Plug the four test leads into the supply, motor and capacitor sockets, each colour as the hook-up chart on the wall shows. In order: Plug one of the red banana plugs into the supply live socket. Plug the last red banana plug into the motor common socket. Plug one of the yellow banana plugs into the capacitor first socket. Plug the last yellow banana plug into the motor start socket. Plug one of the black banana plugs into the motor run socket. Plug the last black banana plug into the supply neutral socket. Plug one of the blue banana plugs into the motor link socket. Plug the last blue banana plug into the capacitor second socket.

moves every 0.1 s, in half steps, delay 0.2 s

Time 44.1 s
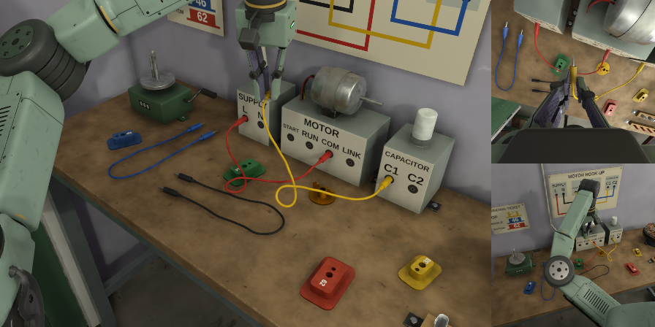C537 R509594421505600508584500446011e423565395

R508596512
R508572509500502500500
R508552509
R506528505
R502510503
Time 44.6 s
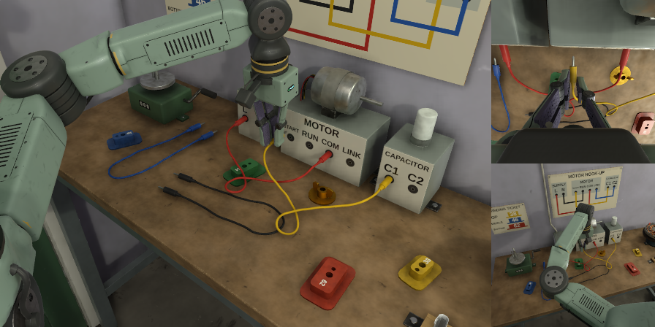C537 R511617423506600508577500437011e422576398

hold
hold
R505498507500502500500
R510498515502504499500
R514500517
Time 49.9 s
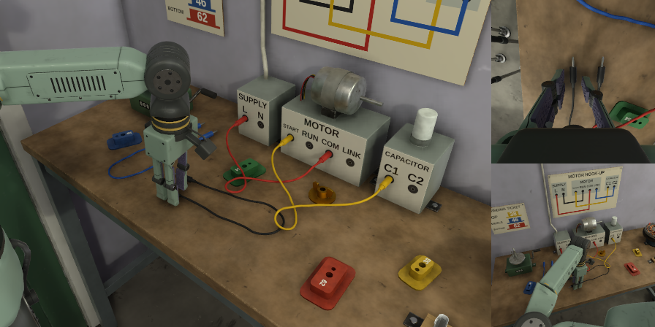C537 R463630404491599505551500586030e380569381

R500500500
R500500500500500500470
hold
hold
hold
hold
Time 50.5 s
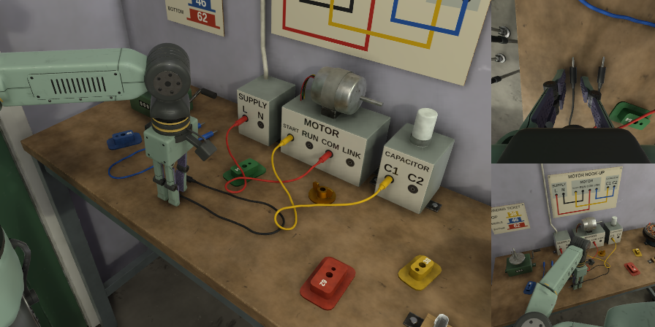C537 R463630404491599505551500586015e380569381

hold
hold
hold
hold
hold
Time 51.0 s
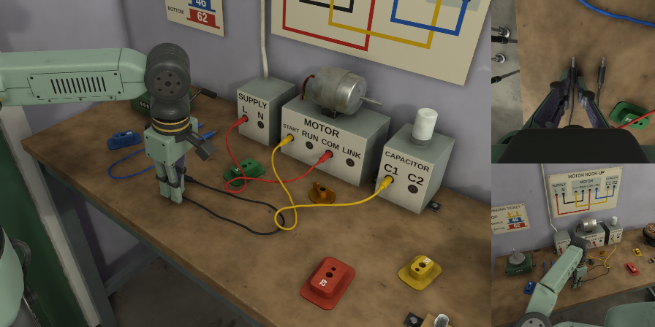C537 R463630404491599505551500586011e380569381

R503468501
R508432502
R511402502500502500500
R514386503500508500500
R516378502500530500500
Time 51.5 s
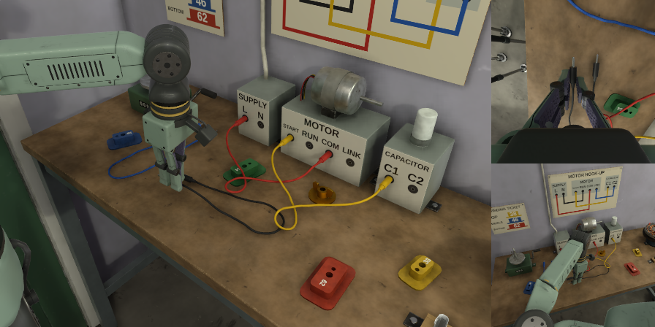C537 R464617404491599506552500586011e382563380

R518378502500552500500e530480509
R531382506501564502500e546496524
R549388508499570503500e566492533
R573410511499570503500
R595430515500572500500
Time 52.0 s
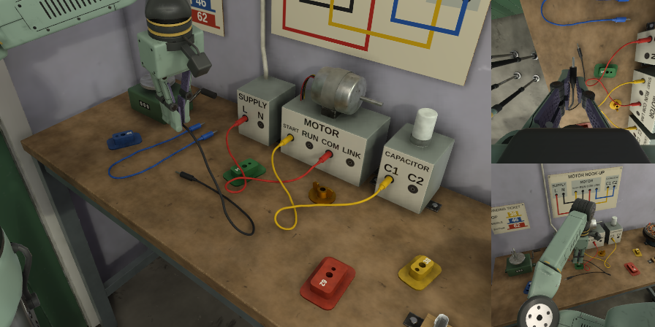C537 R474582406495599509588500547011e393557384

R612462518502572499500e602480522
R623486520502572499500e606490520
R621512522502570499500
R617538522502572499500
R596570520502572499500
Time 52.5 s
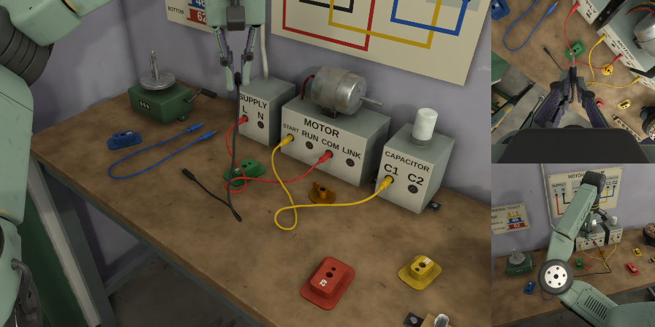C537 R504576410501600509599500484011e421554390

R576596519502572499500
R545614516502556499500e507558522
R523624513502540499500e486558519
R512614511501522497500e482556517
R510598510
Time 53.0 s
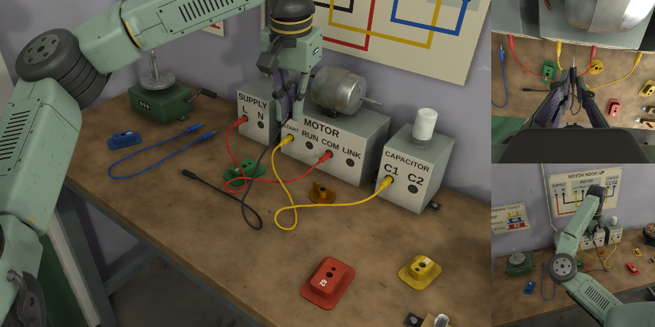C537 R518601414506599509579501439011e430568396

R508574509
R508556509
R505530507
hold
hold
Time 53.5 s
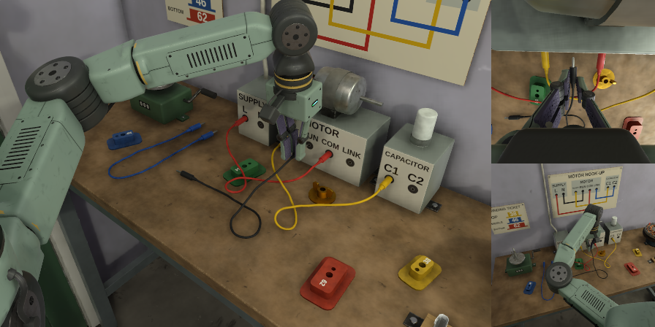C537 R521619417507599508577500437011e429578398

hold
R506500508500502500500
R513500515
R515500519500502500500
R514500517
R513500515
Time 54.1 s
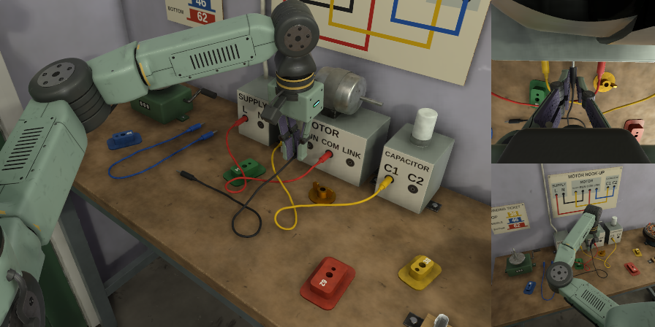C537 R522619419507599508577500436011e432578398

R513500515503500498500
R513500515
R513500515
R511500512
hold
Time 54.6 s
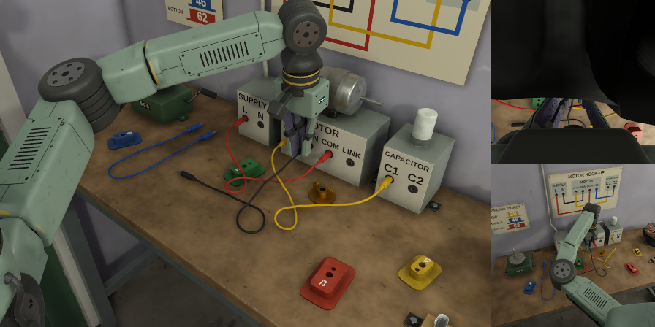C537 R524619421506600507576500435011e434577398

R506500505
R501500502
R500500500
R500498500500500500500
R500498500
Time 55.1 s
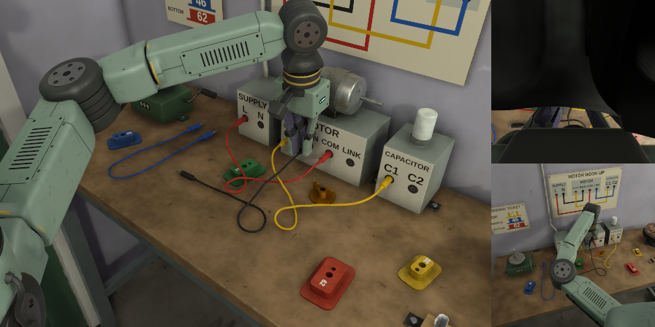C537 R524619421507599508576500436011e433577398

hold
hold
hold
R499498498500500500519
hold
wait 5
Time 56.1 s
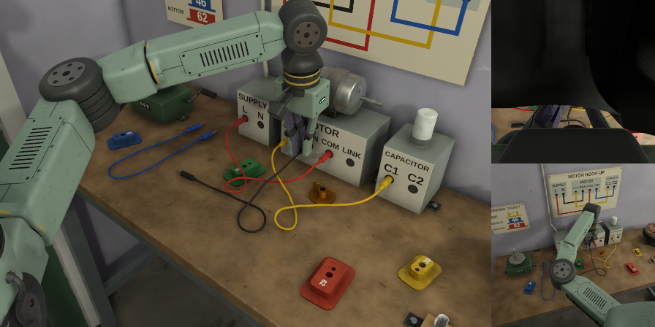C537 R524619421506599508576500436011e434577398

hold
hold
hold
hold
hold
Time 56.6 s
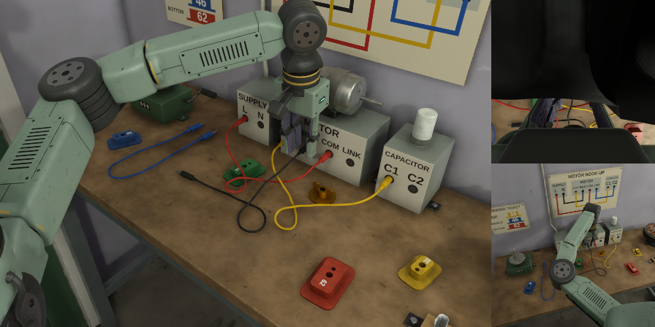C537 R524619421506599508576500436030e434577398

R494474495
R483446490500492500500
R455436487500466500500
R427446489500440500500
R409464494500422500500
R400484495500414500500
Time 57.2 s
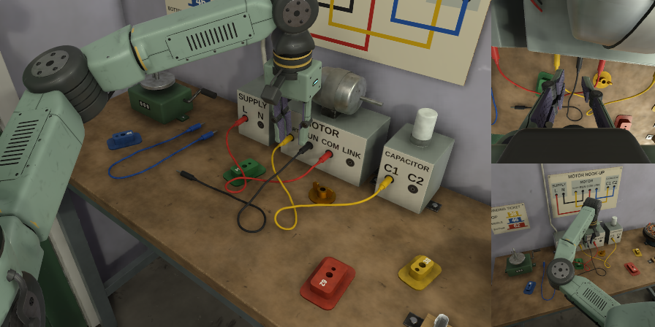C537 R515607419505599510590500456030e426570397

R395498499500410500500
R393508500498408501500
R396516500497410499500
R399524501498412501500
R405534499498414501500
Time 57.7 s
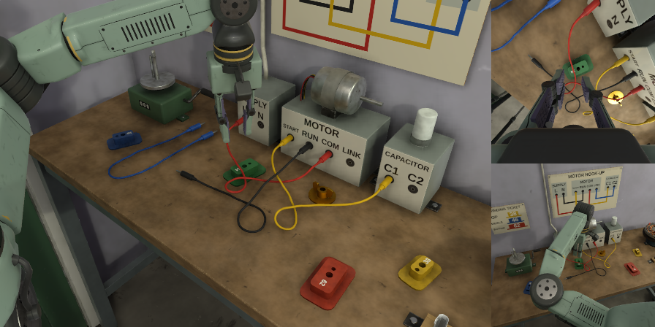C537 R487606418497599510593499536030e403566392

R416542497498422501500
R437544497498446501500
R457538498500472500500
R480522499500490500500
hold
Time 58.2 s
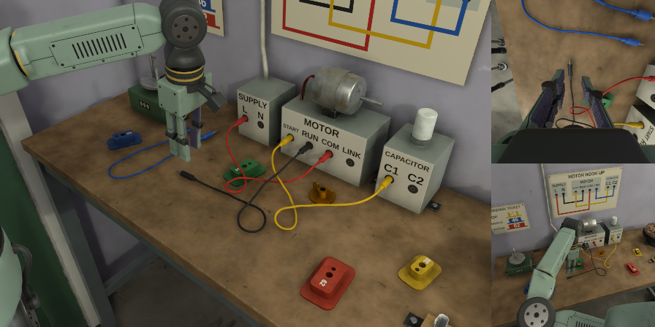C537 R467617418492599507558499582030e387568385

hold
hold
R508518494
R515536490500502500500
R515544490
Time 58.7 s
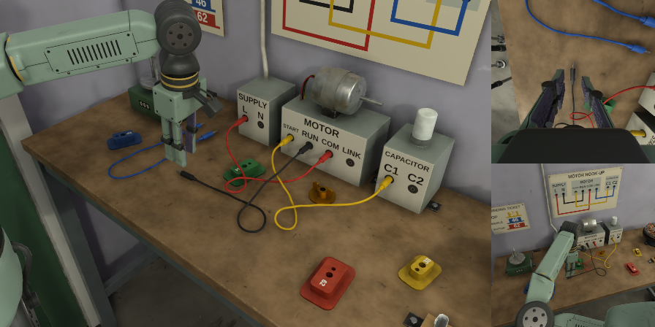C537 R467619418492599506557500582030e387569386

R510542493500502500500
R507536495
R503528498
R500516500
hold
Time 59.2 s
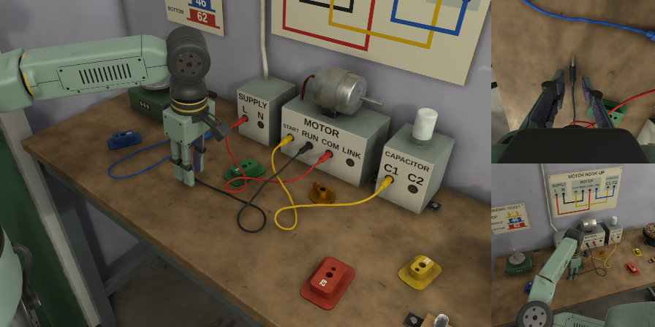C537 R470630416492599506558500581030e388574388

hold
hold
R500500500500500500470
hold
hold
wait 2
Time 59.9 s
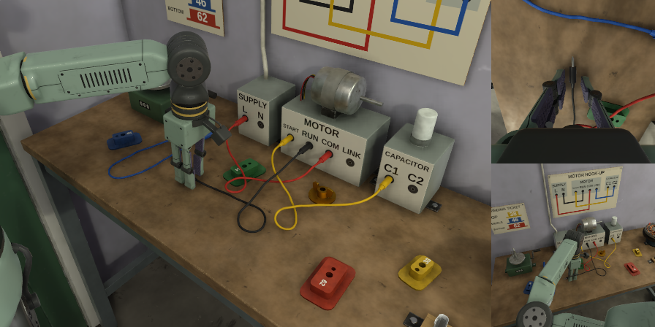C537 R470630416492599506558500581017e388574388

hold
hold
hold
hold
hold
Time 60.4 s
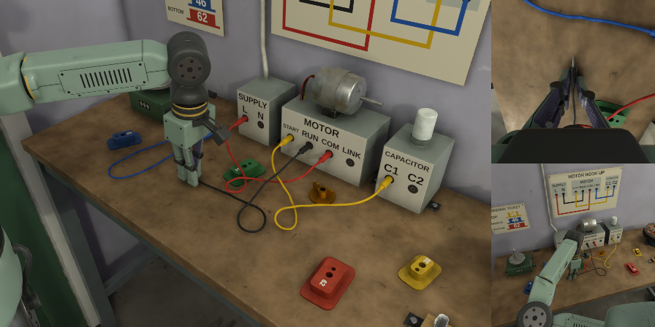C537 R470630416492599506558500581011e388574388

R501468502
R504430502
R504398502500504500500
R505384504500512500500
R506374505500534500500
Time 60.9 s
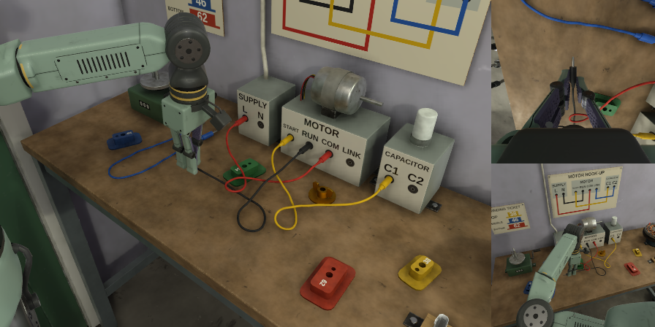C537 R470617416492599506559500581011e389568386

R508376504501558502500
R511376509501572502500
R520382515498576501500
R539394529498578501500
R561416543501578502500
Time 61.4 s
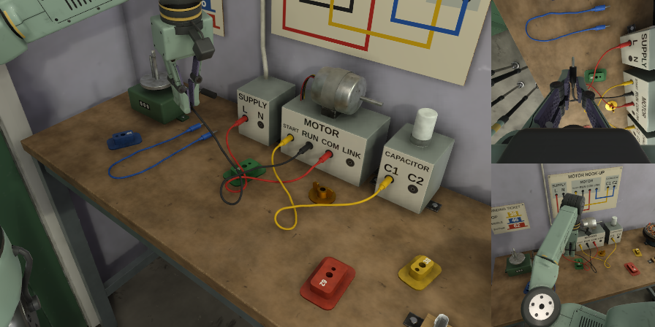C537 R474580419497600509594500533011e397557385

R577472556503578501500
R581528561503578501500
R565580553502580499500e536538524
R543612534502576499500e495548518
R521624520502562499500
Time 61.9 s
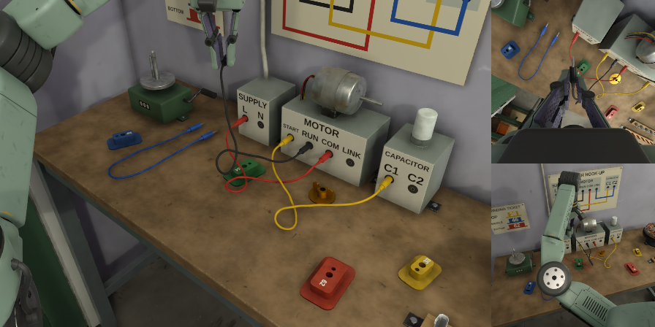C537 R492583433504600509592500462011e416559391

R512626514502546499500
R510620510500528500500
R508602509
R510574510
R510556510
